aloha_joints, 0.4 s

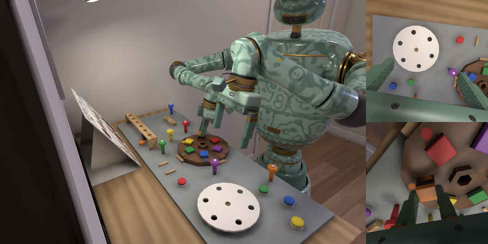R joints 85 50 -91 135 103 -121 -13, 391 -216 68, 20 -19 -96, 66 75 -1, 31. L joints 92 13 -55 78 120 -142 -88, 591 73 255, 22 -7 -97, -31 -95 0, 110. Torso joints 285. Base. Camera 1019 376 550, -59 -67 -45, -73 68 -5
[1.608, 0.224, -0.962, 1.356, 2.100, -2.474, -1.542, 1.00, 1.488, 0.868, -1.595, 2.350, 1.805, -2.111, -0.218, 0.28, 0.285, 0.000, 0.000, 0.000]

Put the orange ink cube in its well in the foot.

[1.608, 0.224, -0.962, 1.355, 2.099, -2.474, -1.542, 1.00, 1.467, 0.863, -1.600, 2.337, 1.777, -2.100, -0.220, 0.18, 0.285, 0.000, 0.000, 0.000]
